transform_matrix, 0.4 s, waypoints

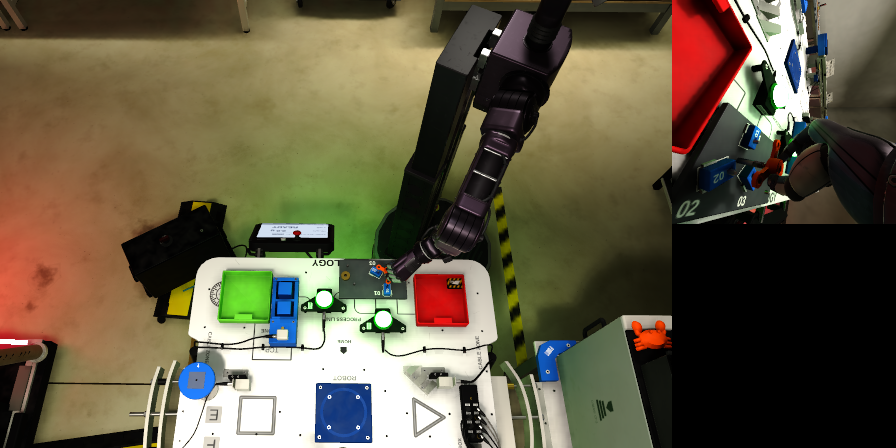R -47 -476 83, -64 0 -77, 0 -100 0, 10, tips 13 24 104, 13 54 105, 6 38 53, -9 35 47, -18 35 43. Base. Camera 93 -1065 1523, -22 40 -89, 87 49 0
matrix: 0.771 0.004 -0.637 -0.047 0.002 -1.000 -0.003 -0.476 -0.637 0.001 -0.771 0.083; gripper: 0.010; thumb: 0.013 0.024 0.104; index: 0.013 0.054 0.105; middle: 0.006 0.038 0.053; ring: -0.009 0.035 0.047; little: -0.018 0.035 0.043
base: 0.000 0.000 0.000

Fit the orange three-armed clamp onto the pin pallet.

matrix: 0.766 0.004 -0.642 -0.046 0.001 -1.000 -0.005 -0.476 -0.642 0.004 -0.766 0.072; gripper: 0.000; thumb: 0.013 0.036 0.100; index: 0.014 0.041 0.101
